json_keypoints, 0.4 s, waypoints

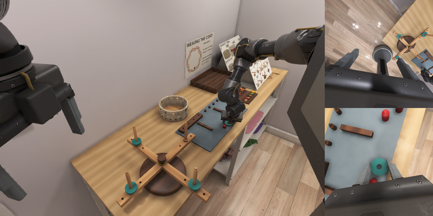R 241 -561 824, 1 -50 -86, -100 -2 0, 47. L 587 236 1352, 0 0 -100, 0 -100 0, 110. Camera 367 357 1552, 25 -78 -58, -96 -28 -5
{"right": {"points": [239.4, -500.4, 928.2, 274.6, -559.9, 824.4, 207.3, -561.5, 824.4]}, "left": {"points": [587.3, 235.8, 1471.8, 587.3, 170.8, 1351.8, 587.3, 300.8, 1351.8]}}

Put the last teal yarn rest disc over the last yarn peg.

{"right": {"points": [239.5, -500.2, 933.0, 269.7, -559.8, 829.2, 212.4, -561.1, 829.2]}, "left": {"points": [587.5, 235.7, 1471.7, 587.4, 170.7, 1351.7, 587.4, 300.7, 1351.7]}}
